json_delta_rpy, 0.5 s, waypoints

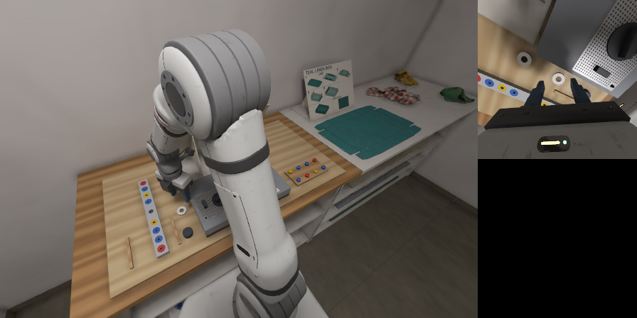R 455 97 93, 1 0 -100, -82 -57 -1, 52. Base. Camera -4 111 660, 64 -35 -69, -48 -88 0

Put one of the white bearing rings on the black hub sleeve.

{"arm": {"position": {"x": -10.9, "y": 12.8, "z": -56.7}, "rotation": {"roll": 0.5, "pitch": 0.3, "yaw": -6.9}}}
